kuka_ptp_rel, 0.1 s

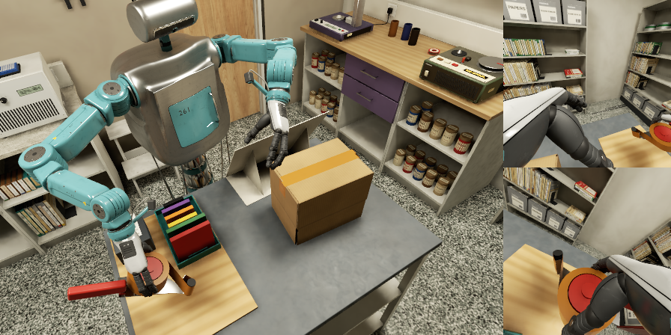R joints 69 74 -68 93 64 -66 55, 501 -470 198, -7 17 -98, 85 -50 -15, 96, tips 15 -10 123, 21 108 121, 4 109 126. L joints 103 9 -81 62 95 -50 55, 585 -109 434, -16 -65 -74, -97 25 0, 96, tips 15 12 123, 21 -105 124, 4 -106 125. Torso joints 412. Base. Camera 1038 -538 972, -54 48 -69, 71 70 -7

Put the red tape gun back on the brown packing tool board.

R: PTP_REL {A1 -0.79, A2 -0.41, A3 0.22, A4 0.22, A5 -2.33, A6 -1.31, A7 7.94}
R: GRIP(88.1)
R: SET_thumb({thumb_x 1.1, thumb_y 0.2, thumb_z 0.0})
